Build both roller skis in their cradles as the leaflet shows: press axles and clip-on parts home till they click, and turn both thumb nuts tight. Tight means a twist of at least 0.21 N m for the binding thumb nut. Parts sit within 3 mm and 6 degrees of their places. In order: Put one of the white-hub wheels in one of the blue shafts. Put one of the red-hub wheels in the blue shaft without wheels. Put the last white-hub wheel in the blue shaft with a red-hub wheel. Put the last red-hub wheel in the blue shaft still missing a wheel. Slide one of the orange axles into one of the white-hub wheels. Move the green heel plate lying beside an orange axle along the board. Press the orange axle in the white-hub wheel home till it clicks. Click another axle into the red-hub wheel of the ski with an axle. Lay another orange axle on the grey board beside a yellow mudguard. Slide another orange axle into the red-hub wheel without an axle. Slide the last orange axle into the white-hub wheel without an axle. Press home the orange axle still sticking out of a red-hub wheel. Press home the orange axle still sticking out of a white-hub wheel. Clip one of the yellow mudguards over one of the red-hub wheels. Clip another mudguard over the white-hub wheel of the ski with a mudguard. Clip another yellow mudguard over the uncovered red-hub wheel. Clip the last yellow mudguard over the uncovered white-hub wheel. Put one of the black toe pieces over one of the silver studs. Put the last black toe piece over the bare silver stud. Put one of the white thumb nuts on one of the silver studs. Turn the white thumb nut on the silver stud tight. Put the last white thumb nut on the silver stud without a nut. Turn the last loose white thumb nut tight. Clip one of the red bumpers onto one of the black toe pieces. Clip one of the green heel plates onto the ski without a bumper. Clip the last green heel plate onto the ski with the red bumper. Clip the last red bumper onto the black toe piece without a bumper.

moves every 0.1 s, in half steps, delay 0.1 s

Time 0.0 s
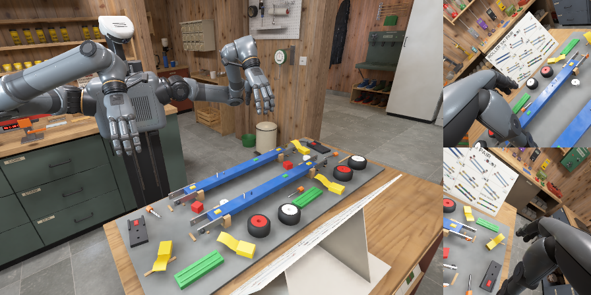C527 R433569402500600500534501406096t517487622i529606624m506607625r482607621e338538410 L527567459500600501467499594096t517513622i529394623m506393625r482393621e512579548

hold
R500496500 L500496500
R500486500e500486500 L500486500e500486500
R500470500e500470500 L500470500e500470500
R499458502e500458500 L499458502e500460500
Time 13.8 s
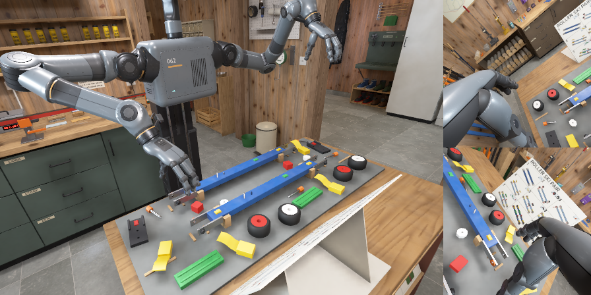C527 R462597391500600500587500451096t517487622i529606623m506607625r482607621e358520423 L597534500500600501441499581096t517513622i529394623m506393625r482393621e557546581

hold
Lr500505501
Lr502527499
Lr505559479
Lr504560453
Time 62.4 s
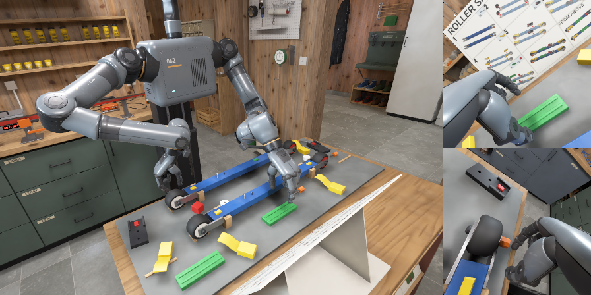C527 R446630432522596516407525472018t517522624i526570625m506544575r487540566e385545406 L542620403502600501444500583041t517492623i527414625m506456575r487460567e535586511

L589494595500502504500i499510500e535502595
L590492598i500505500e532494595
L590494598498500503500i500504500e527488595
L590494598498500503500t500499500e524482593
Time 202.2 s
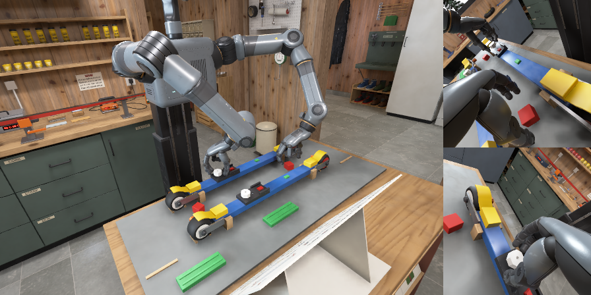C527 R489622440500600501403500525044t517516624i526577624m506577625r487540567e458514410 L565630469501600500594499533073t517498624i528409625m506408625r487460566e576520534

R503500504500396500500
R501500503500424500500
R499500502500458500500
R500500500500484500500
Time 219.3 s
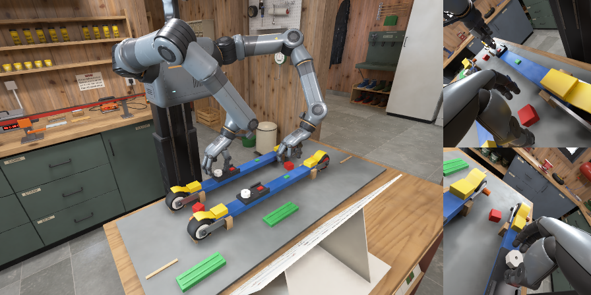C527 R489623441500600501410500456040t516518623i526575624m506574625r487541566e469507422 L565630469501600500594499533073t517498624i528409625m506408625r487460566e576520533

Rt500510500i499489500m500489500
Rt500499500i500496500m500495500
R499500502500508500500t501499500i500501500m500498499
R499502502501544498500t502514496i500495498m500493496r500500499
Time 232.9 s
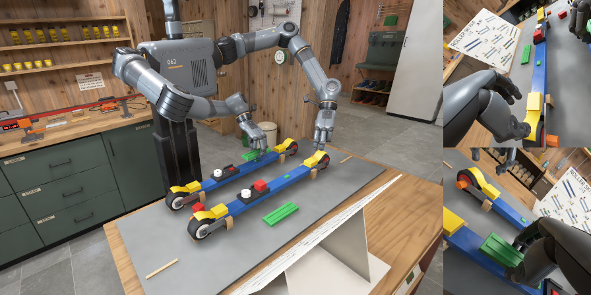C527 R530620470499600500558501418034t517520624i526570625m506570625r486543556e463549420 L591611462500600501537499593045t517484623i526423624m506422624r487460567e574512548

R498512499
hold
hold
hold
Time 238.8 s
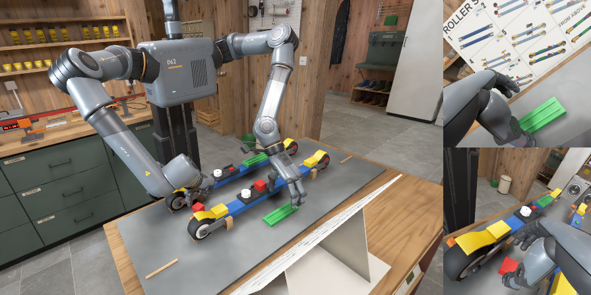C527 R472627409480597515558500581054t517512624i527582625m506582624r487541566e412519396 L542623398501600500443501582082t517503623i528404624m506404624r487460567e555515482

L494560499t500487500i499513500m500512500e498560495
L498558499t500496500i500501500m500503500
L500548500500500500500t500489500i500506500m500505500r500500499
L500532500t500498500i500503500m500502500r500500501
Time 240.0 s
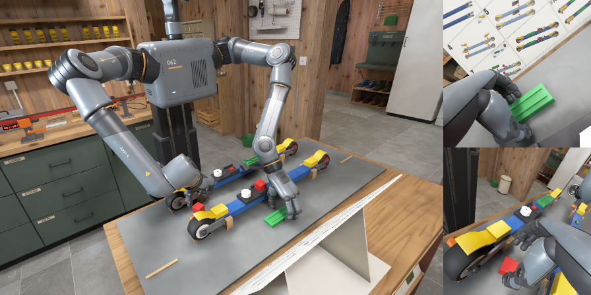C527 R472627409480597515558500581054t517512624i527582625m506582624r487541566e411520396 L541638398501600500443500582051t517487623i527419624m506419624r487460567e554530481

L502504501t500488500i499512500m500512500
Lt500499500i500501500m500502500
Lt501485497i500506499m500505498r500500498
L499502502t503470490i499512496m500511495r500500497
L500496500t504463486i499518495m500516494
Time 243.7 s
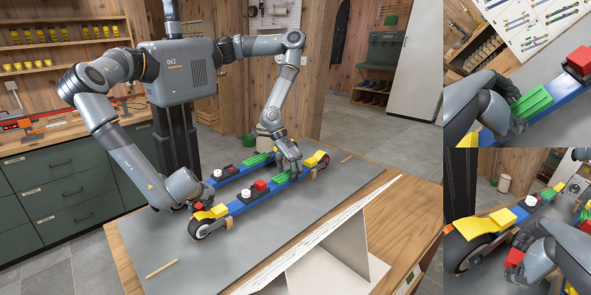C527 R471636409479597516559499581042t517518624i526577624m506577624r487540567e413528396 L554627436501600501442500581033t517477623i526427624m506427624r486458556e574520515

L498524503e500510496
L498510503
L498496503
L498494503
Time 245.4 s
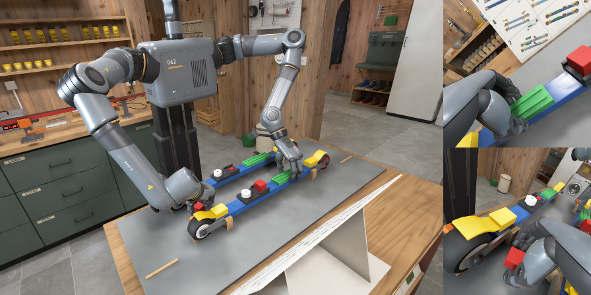C527 R472637408479596516559499581044t517516624i526577624m506577624r487540567e413528396 L554627436501600502442499581034t516477623i526427624m506427624r486457556e574520515

Rt500511500i499489500m500488500 L499472502500502500500t500502500i500499500m500499500
Rt500503499i500499500m500499499r500500499 L503462506500504500500t500502500i500499500m500499500
R499498502t501517495i500494498m500494497r500500498 L515458515500508500500t500507500i500495500m500495500r500501502e504478539
R500492500t503531488i499488496m500489494r500500497 L543456530500520500500t500510500i501490500m500490500r500501505e508474577
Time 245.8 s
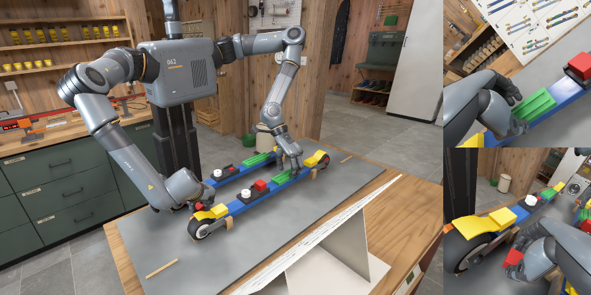C527 R471637409479596516559499581026t517524624i525567625m506567625r487540567e413528396 L554622436501600502443499582037t516479623i526426624m506425624r486458556e574516518

R500482500t504536485i499483494m500484493r500500497 L570458548500534500500i501492500m500492500r500502508e503478609
R501462503t504533486r500500497 L589464563499544502500i500497500m500497500e495474621
R502446505t505534486i498480494m500481492r500500497 L592470569499546502500t500501500r500501505e486478611
R504438505r500500497 L573478554497536501500i500501500r500500503e486484579
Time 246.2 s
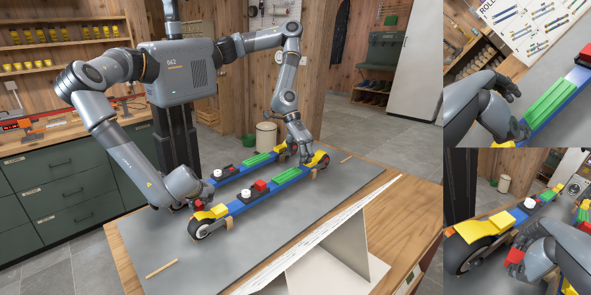C527 R471633409479596516559499581023t516529623i525568624m506568624r487540563e412525396 L567613445501600502462499593055t516489623i527417625m506417624r487460564e575511538

R508440511499502502500r500500497 L546490532498524499500e490492538
R524444531500508500500 L523496513
R541454555500512500500t505535485r500501497 L508500502
R557464579500518500500 L502502501500500500500
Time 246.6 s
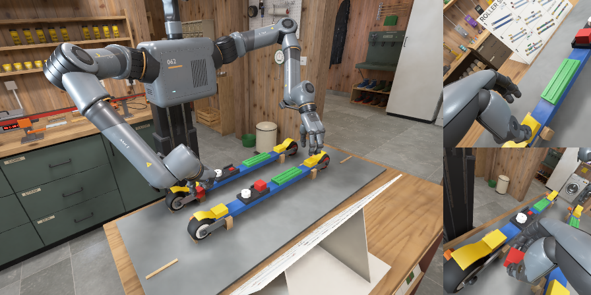C527 R474620412480597516561500579022t516528623i525567625m506567624r487540560e409516397 L578610453501600500481500598054t516489623i527418625m506418624r487460566e573509549

R569470595500522500500
R574480602502522501500r500501499
R570490601501522498500
R567498594501522498500
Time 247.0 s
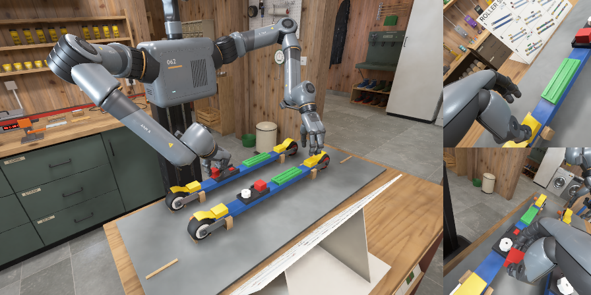C527 R488614431481596519572501569022t516528623i525567625m506567624r487541558e415512397 L578610453501600500481500598054t516488623i527418625m506418624r487460566e573509549

R559502583501520498500t506535485r500501499
R544508561501514498500
R527512538501508498500
R513516518
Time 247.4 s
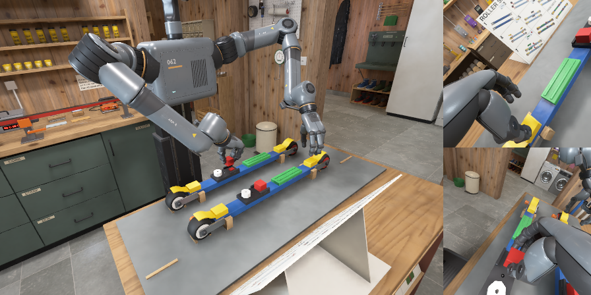C527 R500614448484596521581500559022t517528623i525567625m506567624r486543557e426513398 L578611453501600500481500598054t516488623i527418625m506418624r487460566e573509549

R503516504498502499500
R499510497
hold
R500500500501500498500
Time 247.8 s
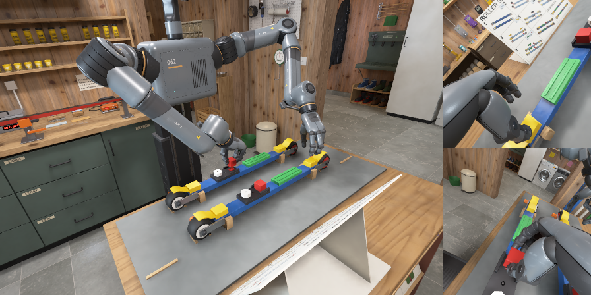C527 R502617450485597521582501557023t517528623i525567625m506567624r486543556e429515398 L578611453501600500481500598054t516488623i527418625m506418624r487460566e573509549

hold
hold
R500508500503498502500
R500516500505496503500
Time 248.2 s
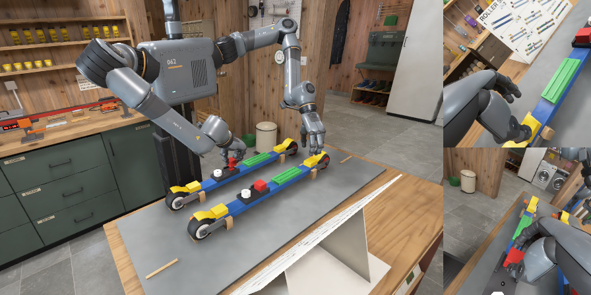C527 R502617450485597521582500557023t517528623i525568625m506567624r486543556e428516398 L578611453501600500481500598054t516488623i527418625m506418624r487460566e573509549

R499518502503496502500
R500514500
R500512500
R500512500
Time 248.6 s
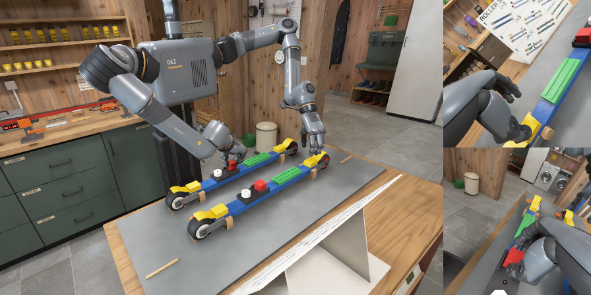C527 R502620450483596523580499559023t517528623i525568625m506567624r486543556e429519398 L578611453501600500481500598054t516488623i527418625m506418624r487460566e573509549

R500516500
R500518500
R499522502
R497530501
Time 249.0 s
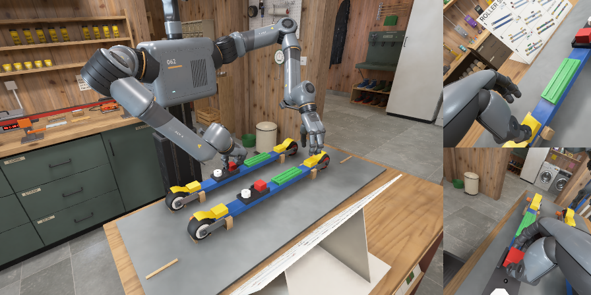C527 R502622450484596524581499559023t518527623i525568625m506567624r486543556e430521397 L578610453501600500481500598054t516488623i527418625m506418624r487460566e573509549

R497528501
R497526501
R497514501
R497502501
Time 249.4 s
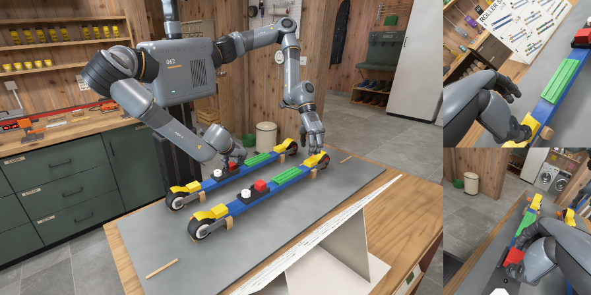C527 R502623450484596524580499559023t518527623i525567624m506566623r486543556e430522398 L578610453501600500481500598054t516488623i527418625m506418624r487460566e573509549

R497500501
L500498500
hold
hold
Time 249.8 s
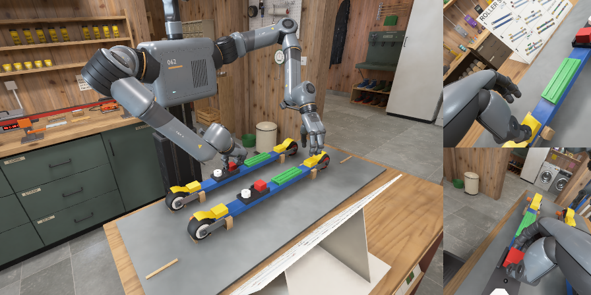C527 R502622450484596524580499559023t517527623i525567625m506566624r486543556e430521397 L578611453501600500481500598054t516488623i527418625m506418624r487460566e573509549

R497500501t503528490i499486496m500486495 L500492500
R498496499t501510498i500495499m500495499 L496484503
R497490501t500499500i500501500m500501500 L482466513e489490533
R497480501t500499500i500501500 L465450526e481490556
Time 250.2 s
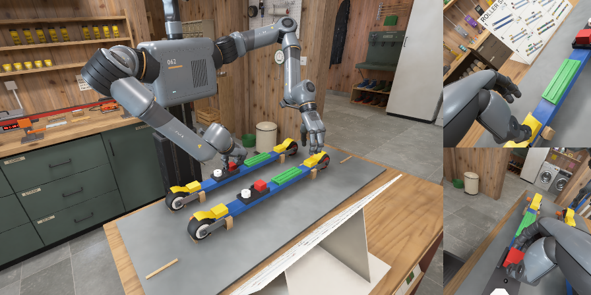C527 R502622450484596524581499559024t517526623i525568625m506567624r486543556e430521397 L578609453501600500481500598054t516488623i527418625m506418624r487460566e573508550

R497468498t500498500i500501500m500501500 L447434542
R492460493498504499500t500498500i500502500m500502500 L435430551
R481460476497512501500t500494500i500505500m500505500r500499502 L445446541
R467460452496520500500t500491500i501508500m500509500r500499505 L465468526
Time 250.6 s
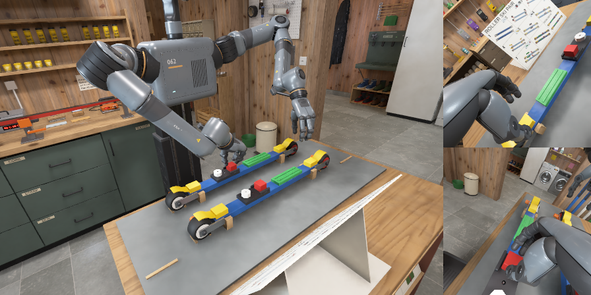C527 R502616450484596523581499558029t517524623i526569625m506569625r486543556e428516397 L568596461501600500481500598054t516488623i527418625m506418624r487460566e566505565

R454458426495528497500m500507500r500497506 L485486510
R442452411493534496500t500496500r500498506 L495496502
R437452408490538497500r500499505 L497500498502500501500
R435454407489538499500r500500504e389458532
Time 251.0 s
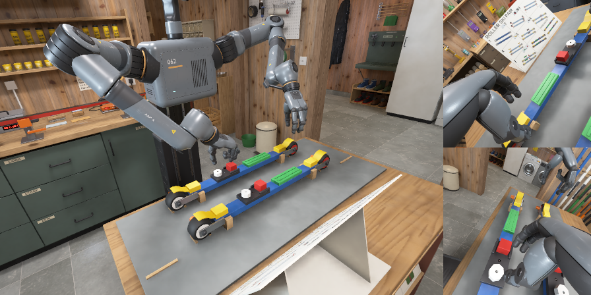C527 R492607436490597522591500541045t517516623i526577625m506577625r487540562e409506398 L564592465501600500481500598054t516488623i527418625m506418624r487460566e563505570

R436458410490538501500e387476538
R436464410490538501500e393494544
R438470406490540501500e396508548
R437474403492538502500e409516548
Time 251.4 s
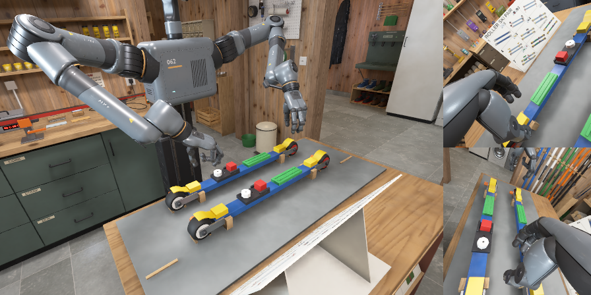C527 R479598416497599516599501514045t517516623i526577625m506578625r487540566e385501407 L564592465501600501481499598054t516488623i527418625m506418624r487460566e563505570

R438478406491536504500e429514545 L500500500
R445482417491534504500
R460488439494526503500
R476492464496516503500
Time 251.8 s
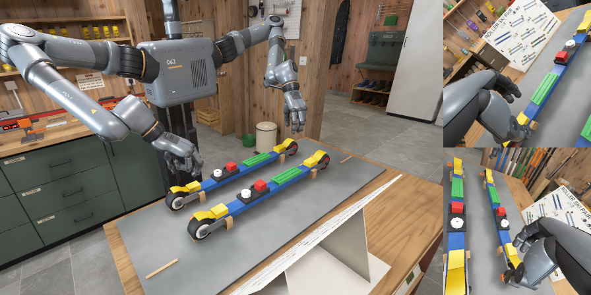C527 R466593397499600510599502486045t517516623i526577625m506578625r487540566e369503417 L563592465501600501481499598054t516488623i527418625m506418624r487460566e563505570

R489496483
R497500494
hold
hold
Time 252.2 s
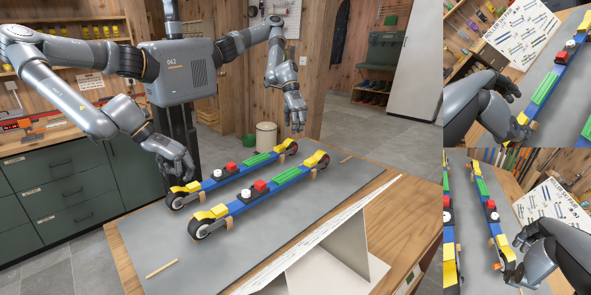C527 R462592392499600508598503479045t517516623i526577625m506578625r487540566e367503419 L564592465501600501481499598054t516488623i527418625m506418624r487460566e563505570

hold
hold
hold
hold
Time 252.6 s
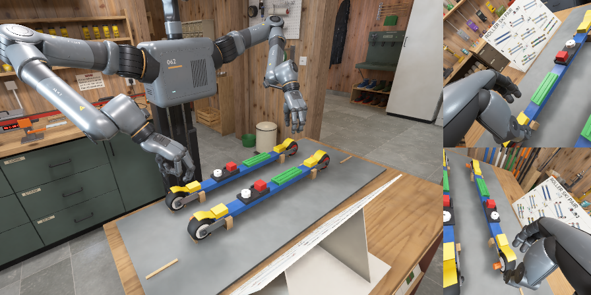C527 R462592392499600508598503479045t517516623i526577625m506578625r487540566e367503419 L564592465501600501481499598054t516488623i527418625m506418624r487460566e563505570

hold
hold
hold
hold
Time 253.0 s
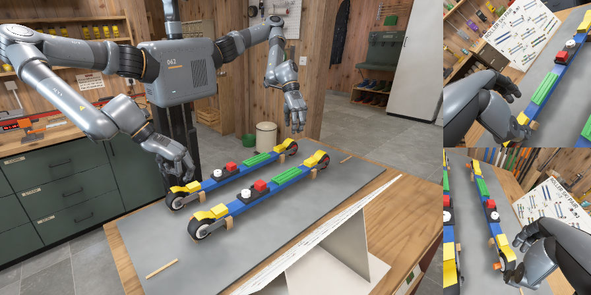C527 R462592392499600508598503479045t517516623i526577625m506578625r487540566e367503419 L564592465501600501481499598054t516488623i527418625m506418624r487460566e563505570

done
